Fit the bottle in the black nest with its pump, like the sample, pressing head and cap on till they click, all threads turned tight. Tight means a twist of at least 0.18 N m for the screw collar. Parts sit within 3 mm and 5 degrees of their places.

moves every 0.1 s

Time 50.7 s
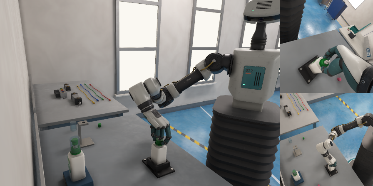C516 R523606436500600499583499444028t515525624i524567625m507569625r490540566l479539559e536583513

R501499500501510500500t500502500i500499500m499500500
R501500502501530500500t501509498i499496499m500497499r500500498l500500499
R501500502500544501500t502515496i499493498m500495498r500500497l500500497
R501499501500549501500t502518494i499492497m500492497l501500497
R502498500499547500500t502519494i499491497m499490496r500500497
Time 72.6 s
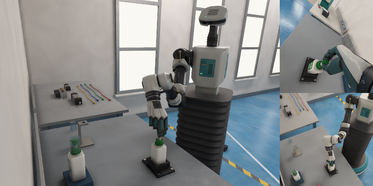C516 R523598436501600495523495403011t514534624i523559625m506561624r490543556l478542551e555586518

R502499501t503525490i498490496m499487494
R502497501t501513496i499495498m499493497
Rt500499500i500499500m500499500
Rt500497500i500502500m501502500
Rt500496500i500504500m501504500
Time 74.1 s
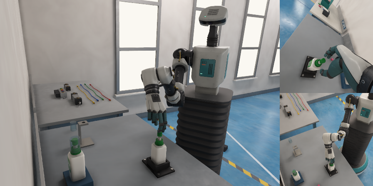C516 R521591440500600499523499403049t515515624i524579626m507579626r490541564l479540559e553584517

R493500515r500500502
R497506507
R501510502
R502512500
R502515501i500501500
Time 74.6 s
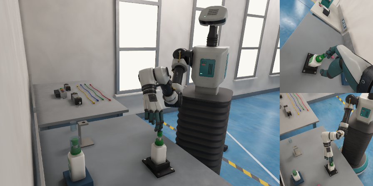C516 R519592443500600499523499403049t515515624i523578625m507579626r490541566l479540559e551586520

R501519501
R501517500
Ri501503501
hold
Ri501504501
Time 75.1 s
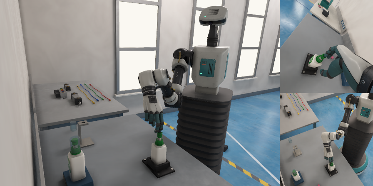C516 R519594443501600496523496403049t515515624i523577624m507579626r490541566l479540559e551587521

hold
R501514501
R501508501i501505502
R501501501505501501500
R499489502504504501500
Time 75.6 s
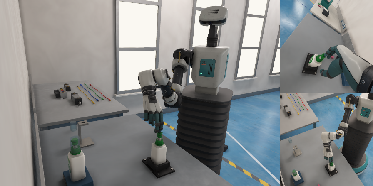C516 R519594444501600497523497403049t515515624i524579625m507579626r490541566l479540559e551587520

R496477504503508501500
R483471514501511501500i499500500
R469476525500514500500i499498499
R458486533500515500500i499497499
R454495535500516500500
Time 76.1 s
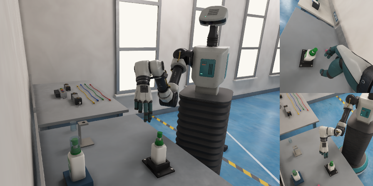C516 R506584452500600499503499400050t515515624i524580626m507579626r490541566l479540559e542586523

R454501534500516500500i500499500
R455504533500516500500
R456505533500515501500
R456506534500515501500
R456507534499515501500
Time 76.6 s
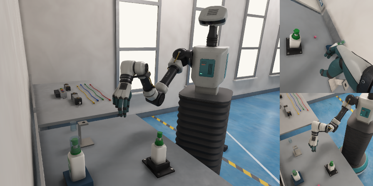C516 R481587468500600499475499403050t515515624i523579625m507579626r490541566l479540559e524589539

R456508533499515500500
R456509533500516500500
R456509533500516501500
R455510534500516501500
R455509534500516501500
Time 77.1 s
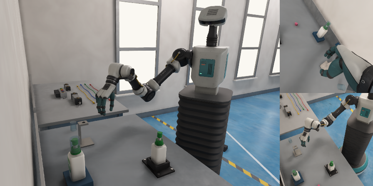C516 R457592484499600499450499413050t515515624i523579625m507579626r490541566l479540559e511587558

R456510533500515500500
R457511533500515501500
R457512533500516501500
R456512533500516501500
R456513533500516501500
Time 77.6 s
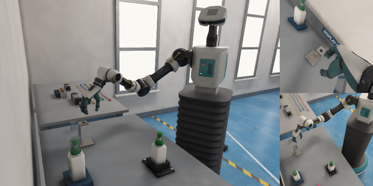C516 R433599499499600499428499431050t515515624i523579625m507579626r490541566l479540559e504581569

R457514532499515501500
R458516532499515501500
R458518532500515501500
R461521530501515501500
R466524525500515501500
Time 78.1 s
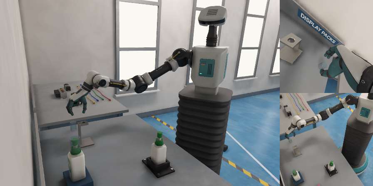C516 R410609515499600499412498452050t515515624i523579625m507579626r490541566l479540559e500575568

R479522516500511501500
R490517508500507501500
R498509503
hold
hold
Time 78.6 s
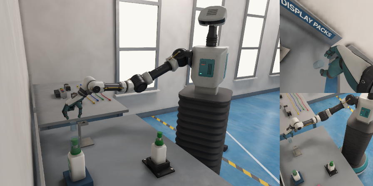C516 R403617519498600499407497462050t515515624i523579625m507579626r490541566l479540559e500574563

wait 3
R502497500
hold
hold
R503497500
hold
hold
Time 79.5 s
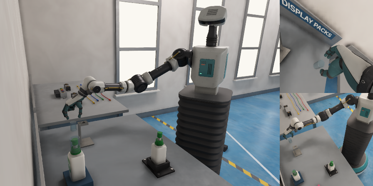C516 R403616519498600499407497462050t515515624i523579625m507579626r490541566l479540559e500574563

R501503500
R500509500
R500516499
R501520500
R502519500
